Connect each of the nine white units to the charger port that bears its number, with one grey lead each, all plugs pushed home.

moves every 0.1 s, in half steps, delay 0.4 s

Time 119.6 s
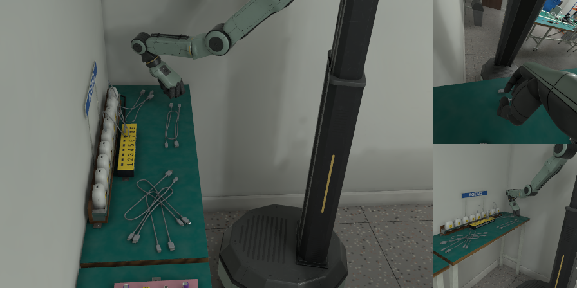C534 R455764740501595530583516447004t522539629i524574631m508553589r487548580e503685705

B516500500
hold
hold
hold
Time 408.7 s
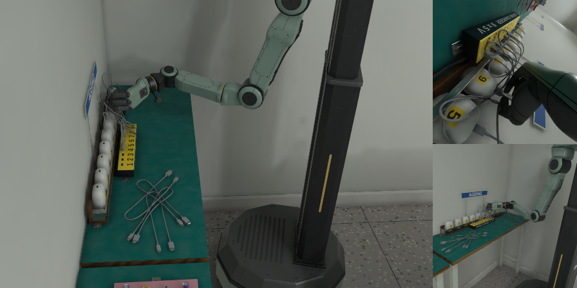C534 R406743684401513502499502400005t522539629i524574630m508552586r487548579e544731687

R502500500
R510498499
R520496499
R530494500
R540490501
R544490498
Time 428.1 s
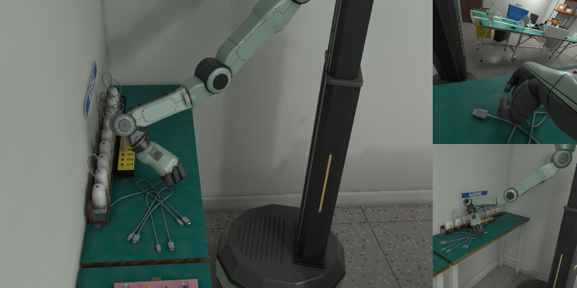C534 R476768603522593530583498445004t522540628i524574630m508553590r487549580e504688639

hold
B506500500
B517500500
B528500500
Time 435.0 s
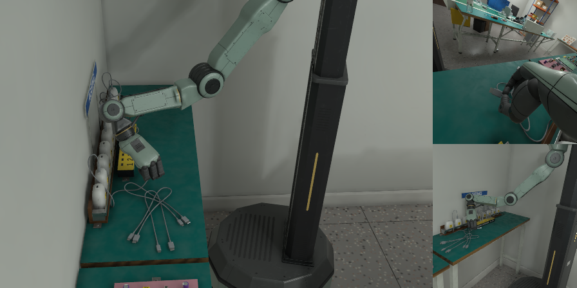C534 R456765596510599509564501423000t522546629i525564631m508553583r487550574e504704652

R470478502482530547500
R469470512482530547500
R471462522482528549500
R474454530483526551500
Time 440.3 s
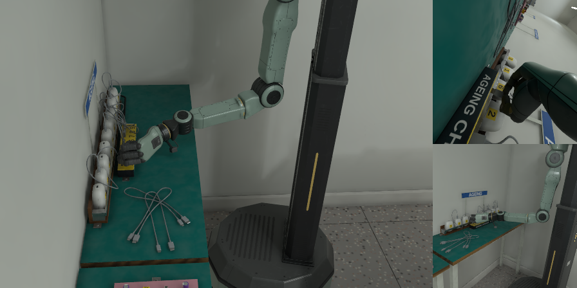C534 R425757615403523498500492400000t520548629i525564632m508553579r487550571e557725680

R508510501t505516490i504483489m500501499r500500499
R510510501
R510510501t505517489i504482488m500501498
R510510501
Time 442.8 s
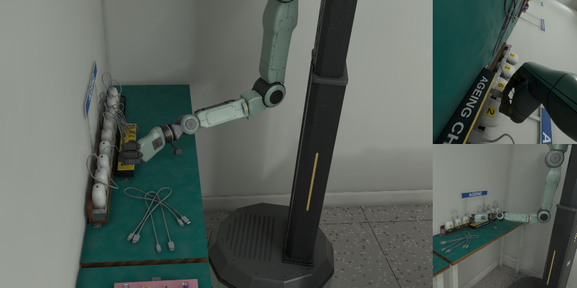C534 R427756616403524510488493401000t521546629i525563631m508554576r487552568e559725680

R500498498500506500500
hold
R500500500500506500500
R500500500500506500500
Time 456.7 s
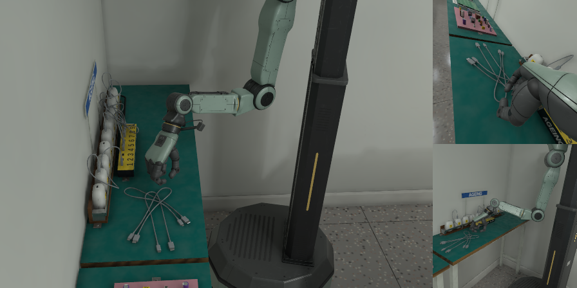C534 R470768595513598489434500425008t522537629i524576630m508552589r487549580e550725674

R502526500
R502520498
R502514498
hold
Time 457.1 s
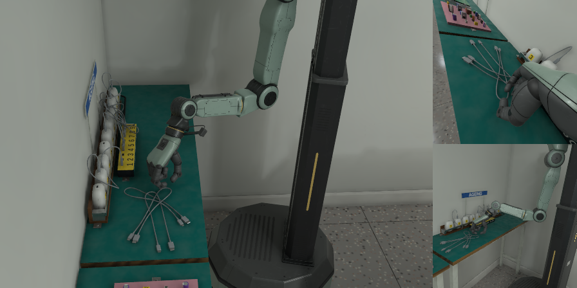C534 R471773595513598487428500431008t522537629i524576630m508552589r487549580e552725676

hold
Rt500501500i500498500
Rt500504500i500495500
hold
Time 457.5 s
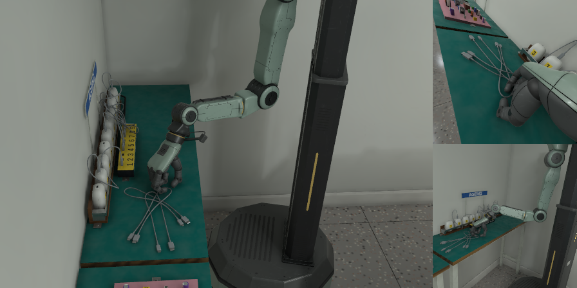C534 R471776594512598487428500431007t522537628i524576630m508552589r487549580e552725676

Ri500495500
Rt500502500i501495500
Ri501495500
Rt500503500i501495500
Rt500503500i500496500
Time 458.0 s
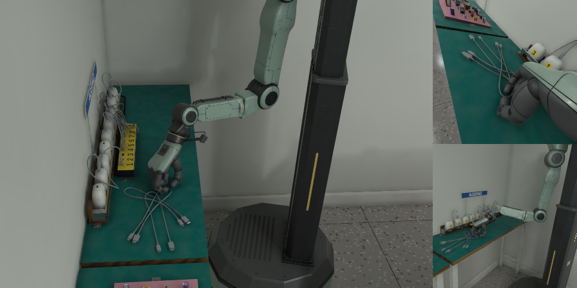C534 R471777594512598487428500431001t522541628i524570630m508552589r487549580e552725676

Rt500504500i500496500
Rt500504501
hold
Rt500504500i501496499
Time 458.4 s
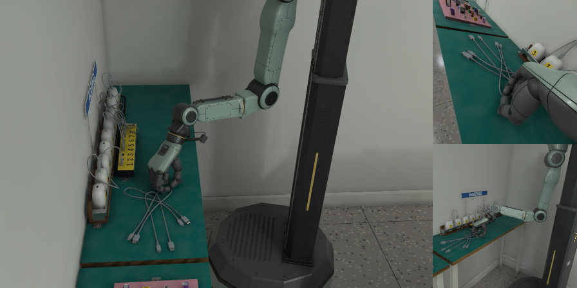C534 R471777594512598487428500431000t522544628i525565630m508552589r487549580e552725676

Rt500504500
Rt500504500
Rt501505498i501495497m500500499r500500498
Rt501510494i502489493m500500496r500500496
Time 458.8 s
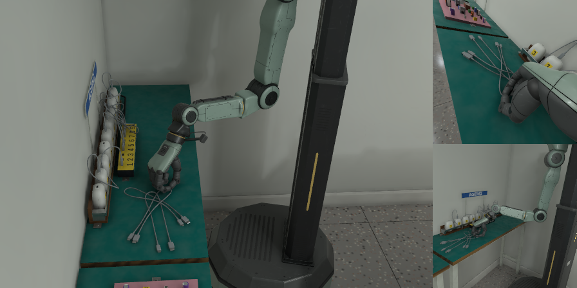C534 R471776594512598487428500431000t522547629i525563631m508552589r487549580e552725676

Rt502515491i503485490
R500498500m500500496r500500496
R500492502m500500496r500500497
R503488508m500500496r500500497
R508486515t501511494i502489493m500500496r500501497
R511486523t501507496i502493495m500500496r500501497
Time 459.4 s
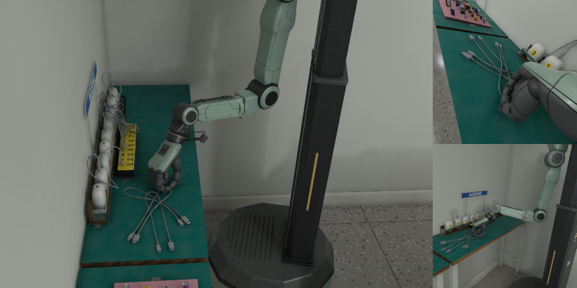C534 R471776594512598487428500431000t522547629i525562631m508553586r487549576e553725676

R512486529498498502500m500500496r500501497
R510490527m500500497r500501497
R507492519500498500500i500492495m500501497r500501497
R503496510r500501498
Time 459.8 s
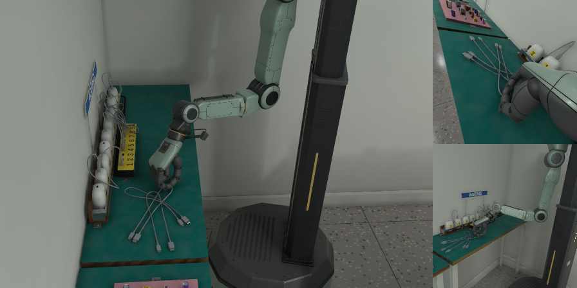C534 R472774597512598487428500431000t524547629i527562632m508553581r487549572e555725678

R500498502
Rr500501499
hold
R501500504500498500500
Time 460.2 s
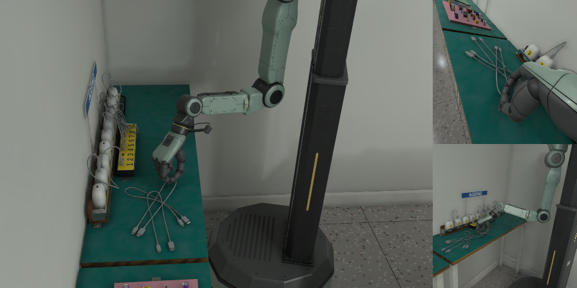C534 R474772602512598487429499430000t523547629i526563631m508553576r487551568e558725680

R503498522498494502500
R504494546498490502500
R504492574499484504500
R505492594499478504500t501508496
R506488602499478504500t501510495i502490494
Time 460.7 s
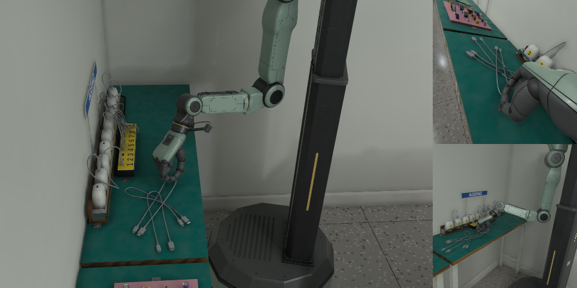C534 R474771604511598487430498428000t523547629i525563631m508554576r487552567e559725681

R504484604499480506500t501511494i502489493
R504462592499482506500t501513492i501487491
R504426574501484506500t500514491i500486490
R502402558501484504500t501515491i502485490
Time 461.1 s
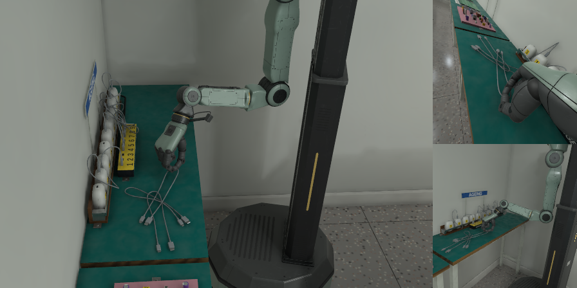C534 R475769623510599486441494419000t523547629i527563631m508554576r487552567e566725683

R501394552501486504500
R499394536501486506500
R495396509499486506500
R490406471499488504500
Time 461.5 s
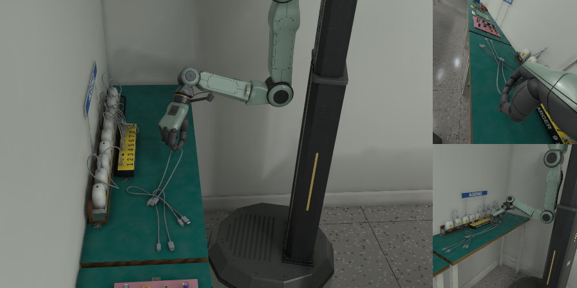C534 R476757639506599486451490413000t523548629i526563631m508554576r487552567e565725681

R485416433501488504500
R484426411499490506500
R481432404497492508500
R483436401497494506500
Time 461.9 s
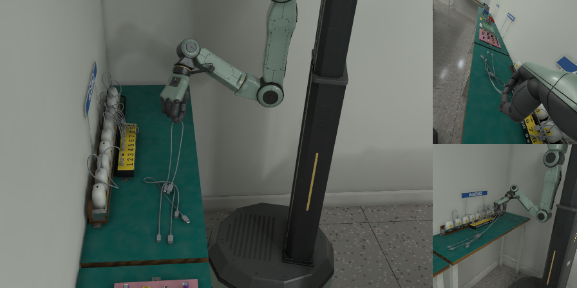C534 R475732642501599485462486409000t522548629i525563631m508554576r487552567e554725681

R482438399495496507500
R484450411495498507500
R487464433497498506500
R492478459497500505500
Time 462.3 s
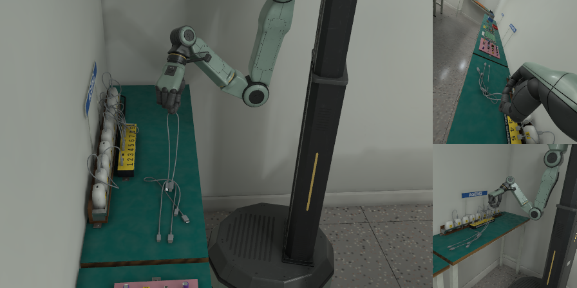C534 R471716622497599485469484406000t522548629i525563631m508554576r487552567e538723676

hold
Rt502513492i503486491
Rt501509495i502490494
Rt501507496i502492495
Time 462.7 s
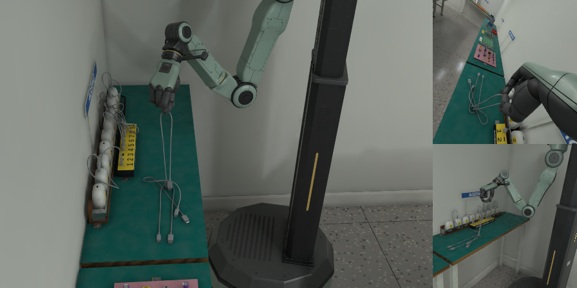C534 R468708607493598483471482406000t522548629i525563631m508554576r487552567e530720669

hold
hold
hold
hold
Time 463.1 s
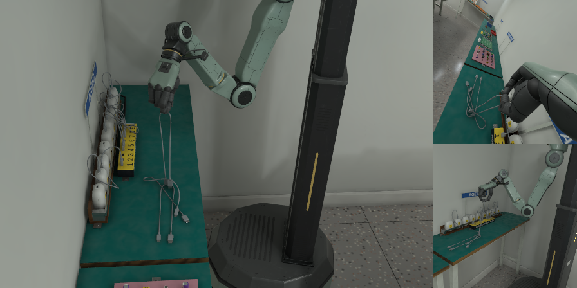C534 R468708607493598482471481406000t522548629i525563632m508554576r487552567e530720669

hold
hold
hold
hold
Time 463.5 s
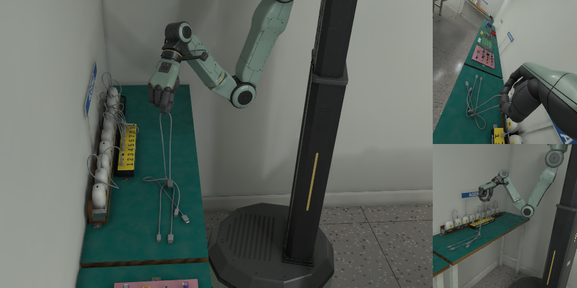C534 R468708607493598482471481406000t523548629i526563631m508554576r487552567e530720669

hold
R498480502
R497460506
R498460512500500502500
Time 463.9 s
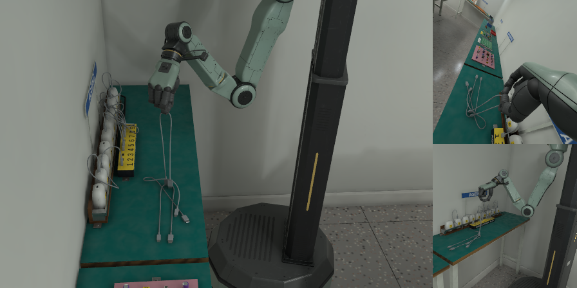C534 R468708606493598482471481406000t523548629i526563631m508554576r487552567e530720669

R498472514
R496484519
R497494523500500502500
R495500525498502502500
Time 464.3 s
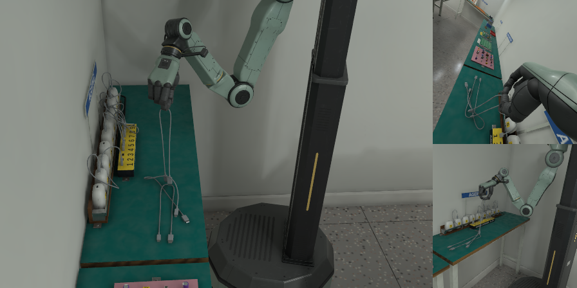C534 R468702608492598482471480406000t523548629i526563631m508554576r487552567e526719668

R494502527
R492500533500500502500
R493500535
R494500533500500502500
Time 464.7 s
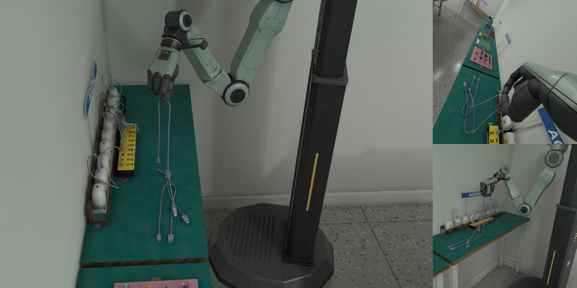C534 R467699612491598482471480406000t523548629i526563631m508554576r487552567e525719669

R496500531500500502500
R496500527
R495500523500500502500
R496506519
